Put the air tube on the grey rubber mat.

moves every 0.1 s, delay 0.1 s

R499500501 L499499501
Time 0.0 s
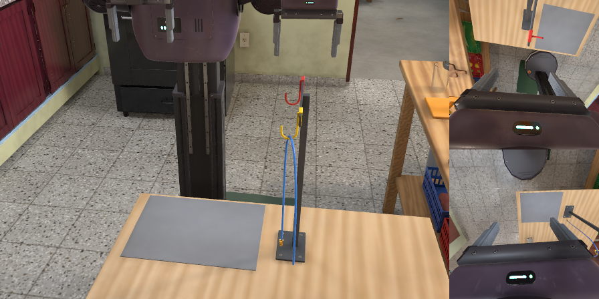C529 R450584520500600500600500492110e385516559 L538590512500600500400500508110e568515583

R500500499499498500500
R502501497497496500495e504497502
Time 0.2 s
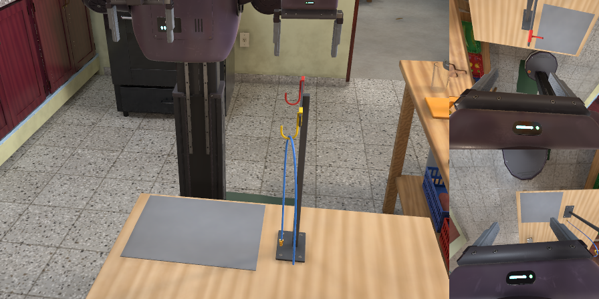C529 R450584520500600500600500492110e385516559 L538590512500600500400500508110e568515583

R506502493495493500500e507494505
R509503489493489501495e510492506 L499499502
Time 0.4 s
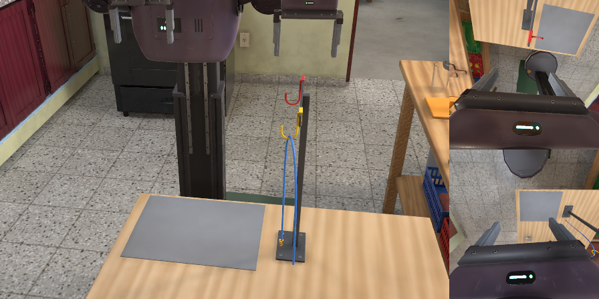C529 R451585519500600497600500496105e386515560 L538590512500600500400500508110e568515583

R511504485492487501500e511493503
R512504483491486500496e509497499
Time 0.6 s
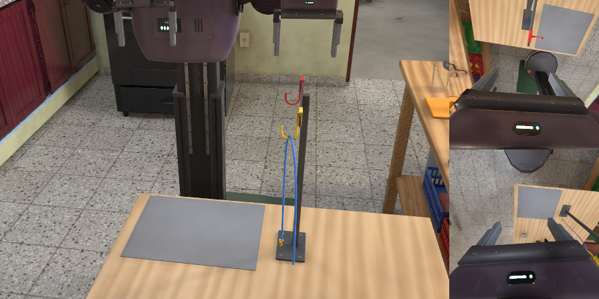C529 R453585516499600492600501505100e388513561 L538590512500600500400500508110e568515583

R513504482491485500500e507500497
R512504482490484501495
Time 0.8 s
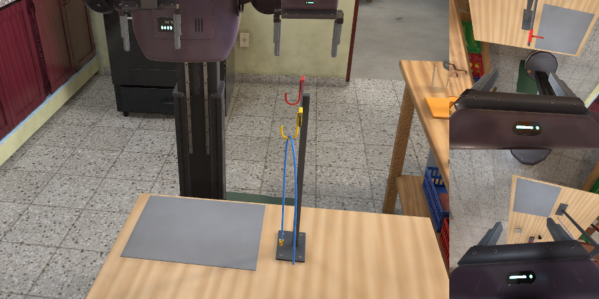C529 R456586512501599485599502516096e390513562 L538590512500600500400500508110e568514583

R512504482490484501500
R513505483491485500496
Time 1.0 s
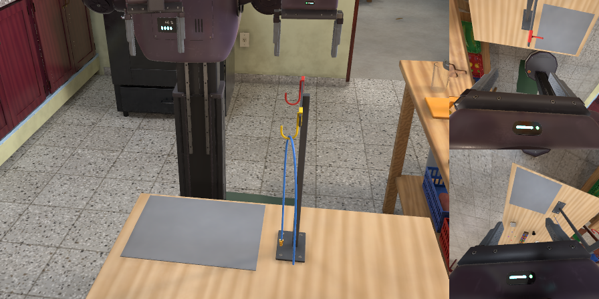C529 R459588507502598478596504528091e391513561 L538590512500600500400500508110e568515583

R514504483491485500500
R514504483490485501496
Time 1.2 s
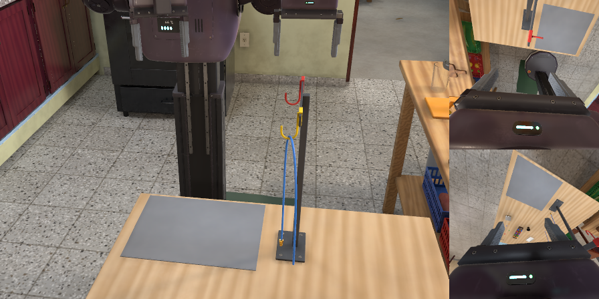C529 R463589503505596472592506539087e393513560 L538590512500600500400500508110e568515583

R514504483490485501500
R513504484490485500495e503501496
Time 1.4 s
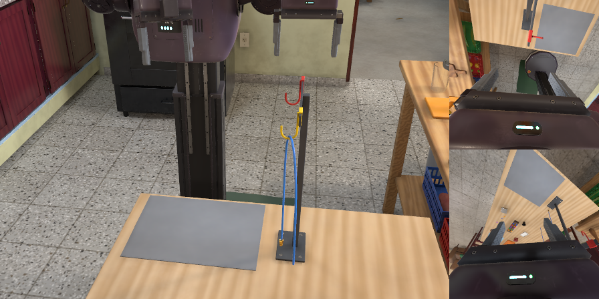C529 R466590499508594466587511549083e394513559 L538590512500600500400500508110e568515583

R513503483490484500500e502501496
R513503483490484500496e503503495
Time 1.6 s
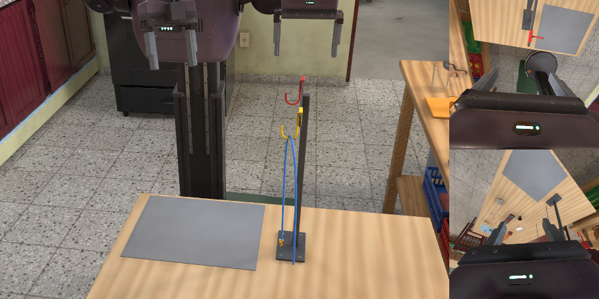C529 R469591495512591460581515557078e395514558 L538590512500600500400500508110e568515583

R514504483490485500500
R514504484490485501495
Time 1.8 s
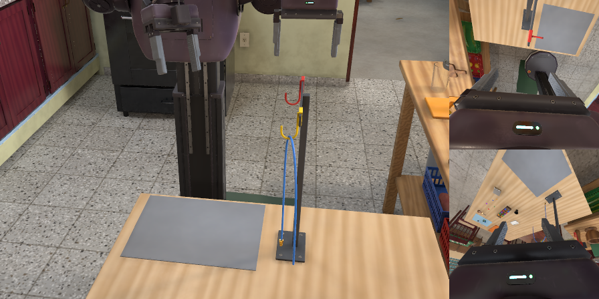C529 R473592491517588456573519566074e395514557 L538590512500600500400500508110e568514583

R515503484491485501500
R515503484491485500496
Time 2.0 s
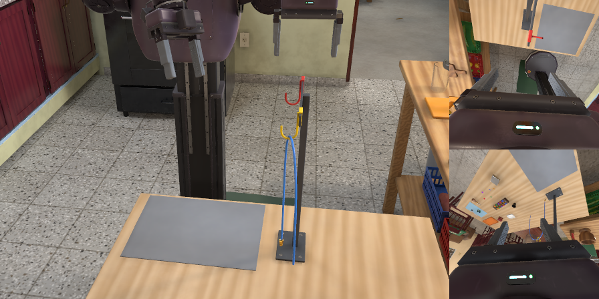C529 R476593487521585452565525572069e396515556 L538590512500600500400500508110e568515583

R514503484490484500500
R513503484490484500496
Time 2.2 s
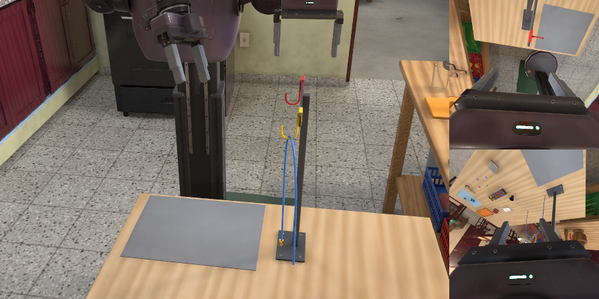C529 R480594484527581449556530577065e396516554 L538590512500600500400500508110e568515583

R514503484490485500500e503506492
R514503484491485501495
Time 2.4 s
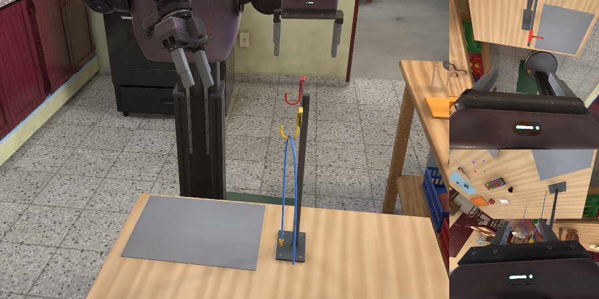C529 R483594480533578446546536581061e396518552 L538590512500600500400500508110e568515583

R515503485491485501500
R515503485490485500496
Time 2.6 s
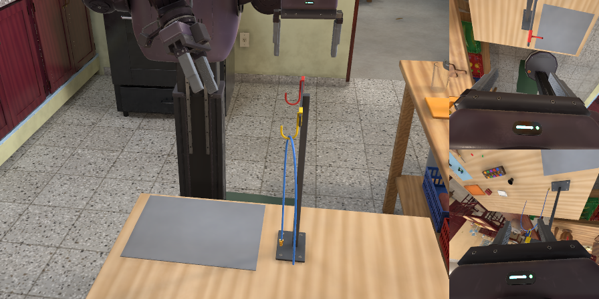C529 R487595476539574445536542583056e397519550 L538590512500600500400500508110e568515583

R514503485490485500500
R514503485491484500495
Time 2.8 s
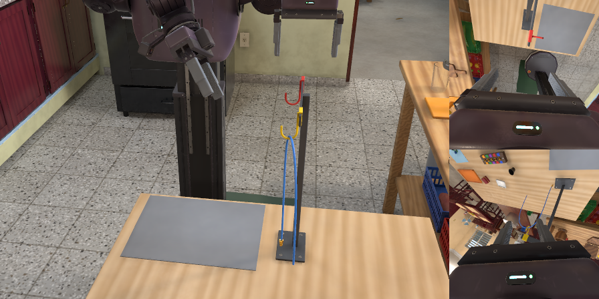C529 R491596472545570445526549583052e398521548 L538590512500600500400500508110e568515583

R514503486491484501500e505511489
R514503486490485501496e507510489
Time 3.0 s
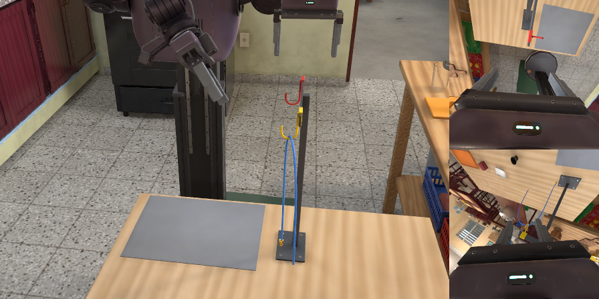C529 R494597469552567446516554583047e398524546 L538590512500600500400500508110e568515583

R515503486490485500500e506512488
R515503486491485500496
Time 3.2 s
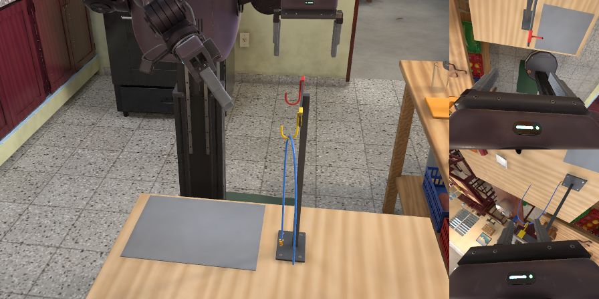C529 R498598465557563448506560579043e399525544 L538590512500600500400500508110e568515583

R514504486491485500500
R514503486490484500495
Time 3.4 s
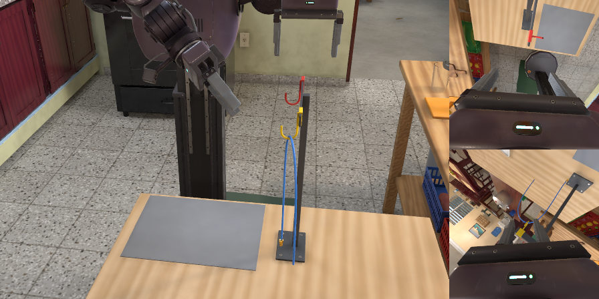C529 R501599462563560451497566575039e401528541 L538590512500600500400500508110e568515583

R514503486490484501500e505523484
R514503487491485501496e504527483
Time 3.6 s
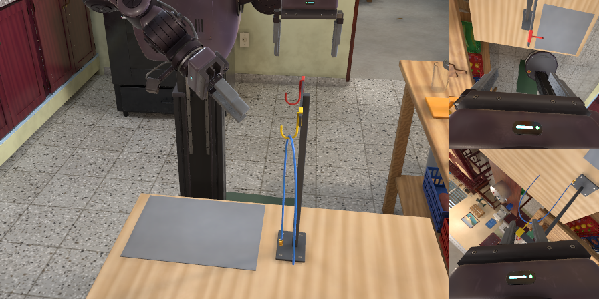C529 R505600458569557454487571569034e402532538 L538590512500600500400500508110e568515583

R514504487491485500500
R515505487491486500500
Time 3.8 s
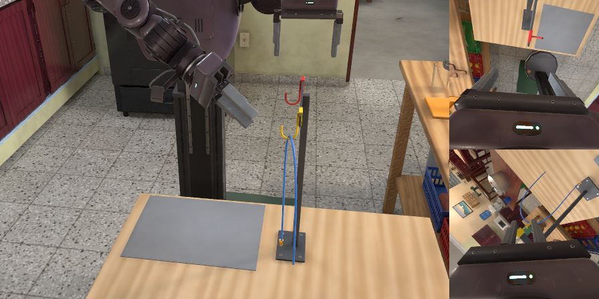C529 R508601455573554459479575562030e403537535 L538590512500600500400500508110e568514583

R517506488492488500500
R518507489494491500500
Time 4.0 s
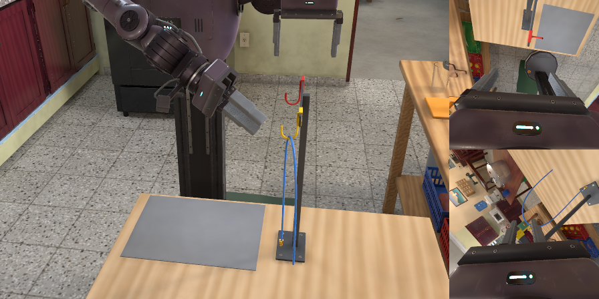C529 R512603452577552463473579555030e406542532 L537590512500600500400500508110e568515583

R516507491496494500500e517525490
R513507494498497500497e513522493
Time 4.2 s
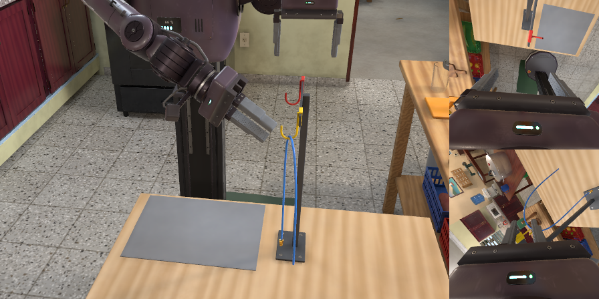C529 R516604449579551466469581550030e410546530 L538590512500600500400500508110e568515583

R507505497499499500497
R502500500500500500497
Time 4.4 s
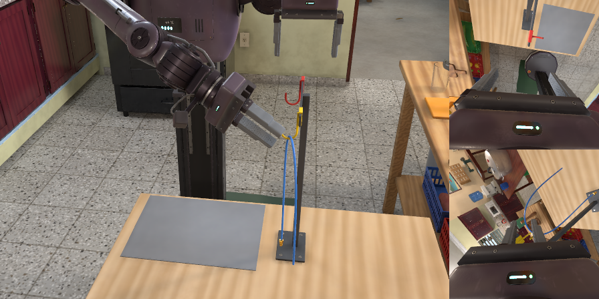C529 R519606448580550467468582548030e413551528 L538590512500600500400500508110e568515583

R499499502
hold
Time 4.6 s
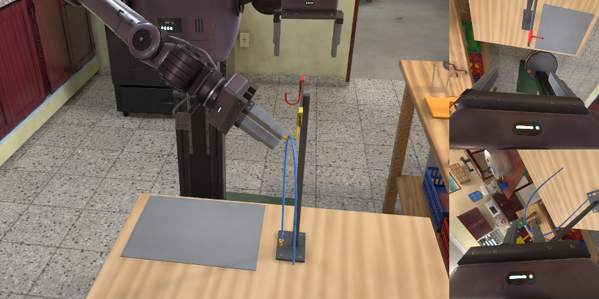C529 R519606448580551468468581548027e414552528 L538590512500600500400500508110e568515583

hold
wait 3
R498498503
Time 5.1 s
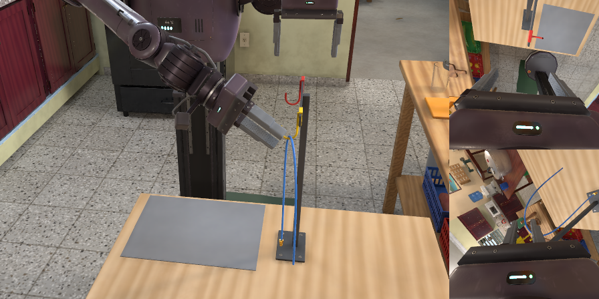C529 R519606448580551467468581549027e414552528 L538590512500600500400500508110e568515583

hold
R498498502
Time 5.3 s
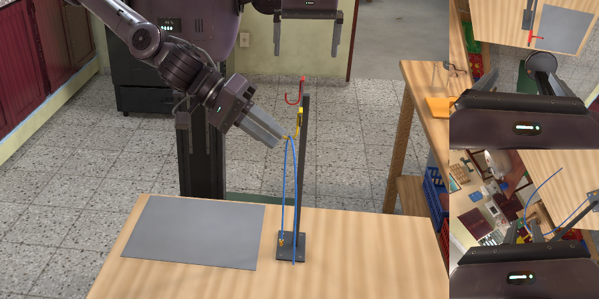C529 R519606448580551467468581549027e414552528 L538590512500600500400500508110e568515583

hold
R499499502
hold
R501500501
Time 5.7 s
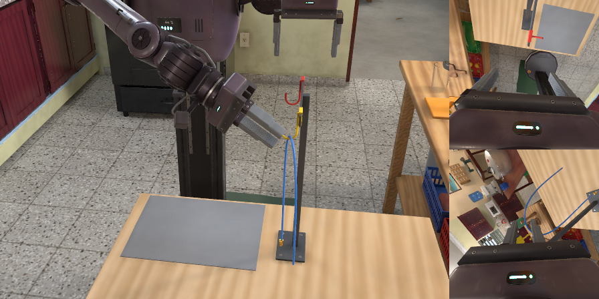C529 R519606448580551467468581549027e413551528 L538590512500600500400500508110e568515583

R505503499
R511507497
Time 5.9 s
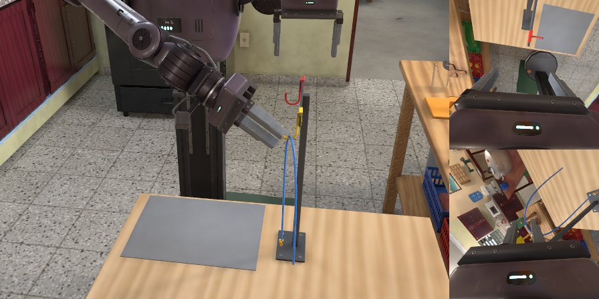C529 R520607448580551467468581549027e414552528 L538590512500600500400500508110e568515583

R516510495
R517511495
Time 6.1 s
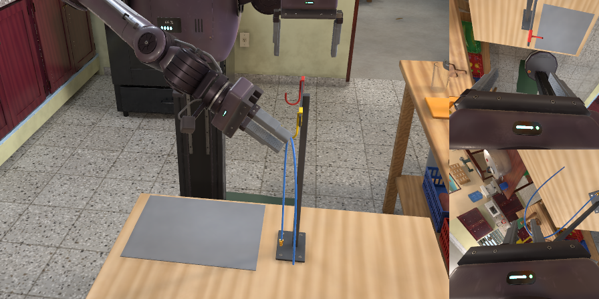C529 R523609447580551468468581549027e417554528 L537590512500600500400500508110e568515583

R513509496
R506505498
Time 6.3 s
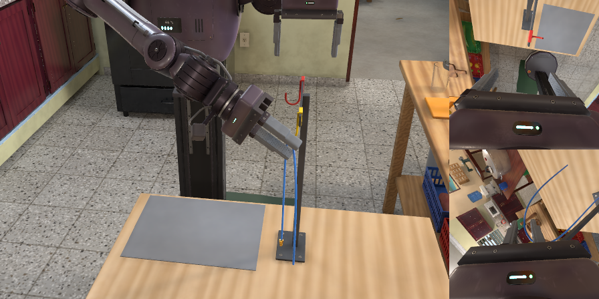C529 R527611445580551468468581549027e421558527 L538590512500600500400500508110e568515583

hold
hold
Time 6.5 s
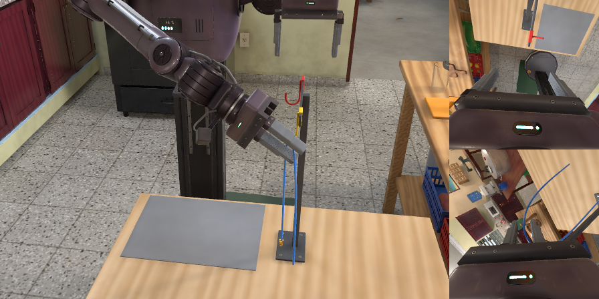C529 R528612445580551468468581549027e424560527 L538590512500600500400500508110e568515583

R498498502499501499492
hold
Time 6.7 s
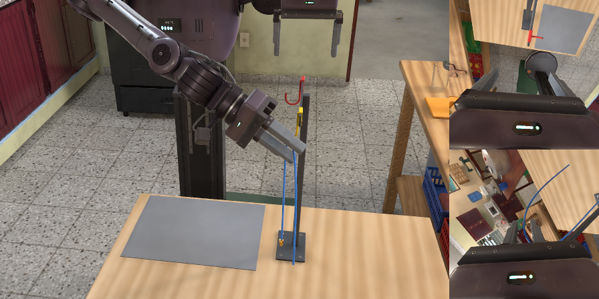C529 R528612445580550467468582548027e424560527 L537590512500600500400500508110e568515583

R500499502500500500500
hold
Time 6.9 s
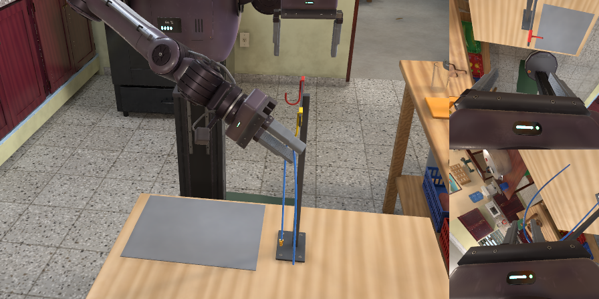C529 R528612445580550467469582548027e423560527 L538590512500600500400500508110e568515583

hold
R498499502500500500492
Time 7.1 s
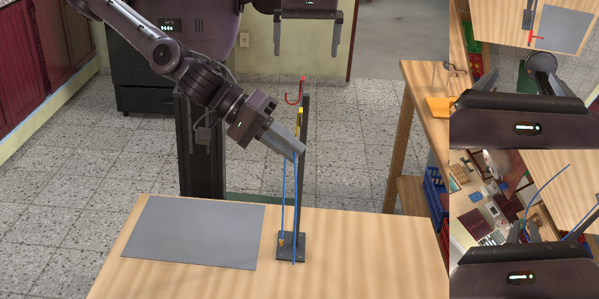C529 R528612445580550467469582548019e424560527 L538590512500600500400500508110e568515583

hold
R498499501500500500496
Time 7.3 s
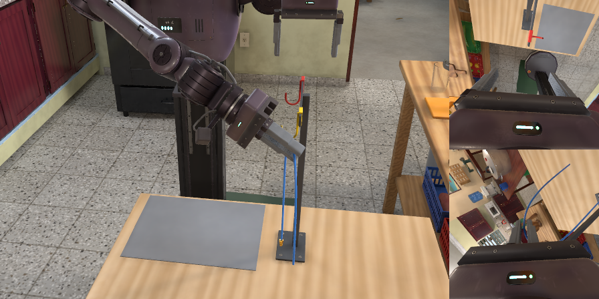C529 R528612445580550467469582548011e424560527 L538590512500600500400500508110e568515583

hold
R499499502500500500497
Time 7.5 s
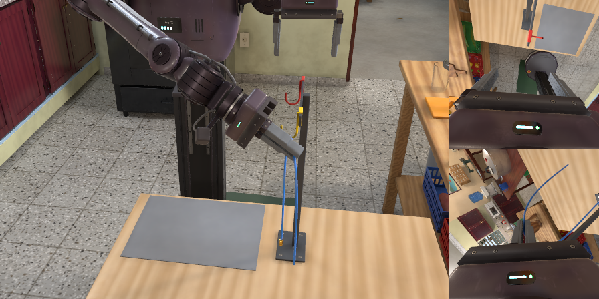C529 R528612445580550467469582549004e424560527 L538590512500600500400500508110e568515583

hold
hold
